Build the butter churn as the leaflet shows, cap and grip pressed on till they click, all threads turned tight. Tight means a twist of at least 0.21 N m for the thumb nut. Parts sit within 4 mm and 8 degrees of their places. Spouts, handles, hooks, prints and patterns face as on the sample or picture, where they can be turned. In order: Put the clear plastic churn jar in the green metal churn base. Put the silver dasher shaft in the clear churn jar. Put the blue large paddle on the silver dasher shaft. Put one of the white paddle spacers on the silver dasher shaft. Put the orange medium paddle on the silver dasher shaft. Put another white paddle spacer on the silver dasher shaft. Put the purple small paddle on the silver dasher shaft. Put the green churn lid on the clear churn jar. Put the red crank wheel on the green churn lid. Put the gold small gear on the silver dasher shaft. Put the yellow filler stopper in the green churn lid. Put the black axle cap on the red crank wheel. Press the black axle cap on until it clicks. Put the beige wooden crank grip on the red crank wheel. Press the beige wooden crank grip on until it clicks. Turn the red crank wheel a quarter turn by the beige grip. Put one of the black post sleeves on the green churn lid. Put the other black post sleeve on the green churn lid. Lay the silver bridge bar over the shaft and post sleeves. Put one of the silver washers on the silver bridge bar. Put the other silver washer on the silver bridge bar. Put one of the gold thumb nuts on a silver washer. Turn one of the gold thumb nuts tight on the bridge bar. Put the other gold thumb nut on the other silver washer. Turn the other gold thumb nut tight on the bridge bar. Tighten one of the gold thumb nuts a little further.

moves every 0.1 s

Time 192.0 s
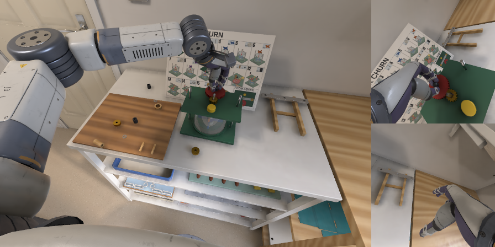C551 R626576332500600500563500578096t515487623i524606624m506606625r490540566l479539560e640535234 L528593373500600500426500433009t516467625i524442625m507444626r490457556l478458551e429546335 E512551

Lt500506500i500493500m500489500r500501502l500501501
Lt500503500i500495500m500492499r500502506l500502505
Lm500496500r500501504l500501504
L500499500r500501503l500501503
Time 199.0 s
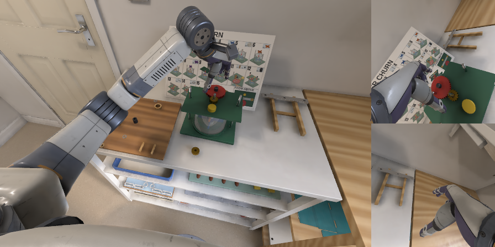C551 R626576332500600500563500578096t515487623i524606624m506606625r490540566l479539560e640535234 L528588373500600500426500433070t515512623i516397625m506457574r490460566l479462559e445583331 E512551

hold
hold
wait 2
L492495498499499499500t500495501i500503500
L482489495498498497500t500487502i500512501
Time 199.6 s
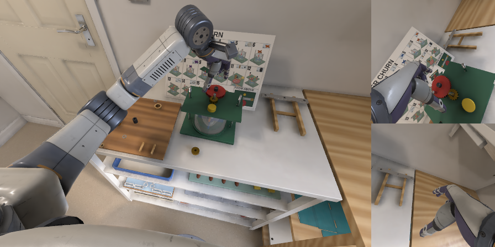C551 R626576332500600500563500578096t515487623i524606624m506606625r490540566l479539560e640535234 L526587372501600499427500432067t515510623i516401626m506457574r490460566l479462559e444583331 E512551

L466483490495497495500t500486501
L453481486493496494500t500489501
L441485483491496492500t500494500i500507499
L436491481491495491500i500509500
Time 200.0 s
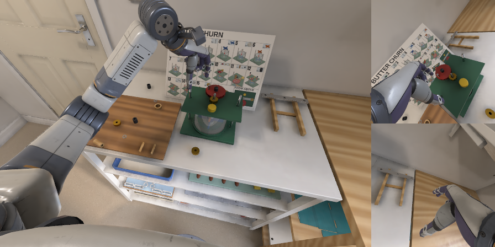C551 R626576332500600500563500578096t515487623i524606624m506606625r490540566l479539560e640535234 L508580366511599490430500428046t516496626i516413626m506457574r490460566l479462559e431585329 E512551

L433500480490495491500t499499498i499510500
L433506480490495491500t499492499i499511500
L435512480491495490500t500490500i500511500
L435516480491495490500t500489500i500506500
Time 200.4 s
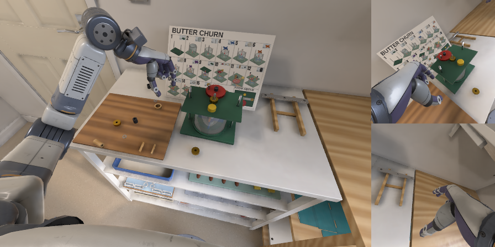C551 R626576332500600500563500578096t515487623i524606624m506606625r490540566l479539560e640535234 L482583358525595480436501423032t515488625i515426626m506457574r490460566l479462559e409593317 E512551

L436520480491495490500t500490500i500506500e449519447
L436524481491496491500t500490500e455518442
L438527481492495491500t500498500i500507499l500499500e461517439
L440529482493496491500t502481495i503523493m500500498r500500498l500499499e469515439
